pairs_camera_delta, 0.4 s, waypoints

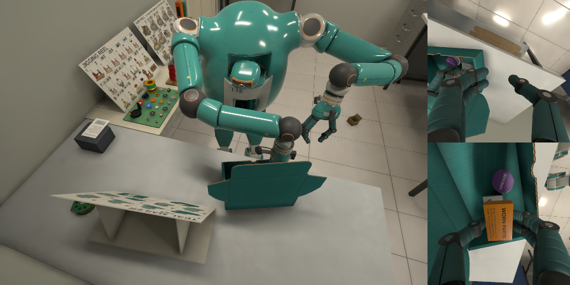R 222 111 812, 4 63 77, 16 -77 62, 39, tips 0 -28 145, 12 28 147, -12 28 146. L 366 -16 805, -8 79 61, 100 4 8, 34, tips 0 26 145, 12 -25 147, -12 -25 146. Base. Camera 1580, -4 -64 -77

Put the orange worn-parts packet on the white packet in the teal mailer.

R: position x=+4 y=+42 z=+34 rotation rx=-0.3 ry=+0.1 rz=-0.6 grip=-14 thumb thumb_x=+0 thumb_y=+20 thumb_z=-6 index index_x=+0 index_y=-15 index_z=-4 middle middle_x=+0 middle_y=-15 middle_z=-4 | L: position x=+0 y=+0 z=+0 grip=-1 thumb thumb_x=+0 thumb_y=+0 thumb_z=+0 index index_x=+0 index_y=+0 index_z=+0 middle middle_x=+0 middle_y=-1 middle_z=+0 | base forward=+0 left=+0 turn_left=+0.0
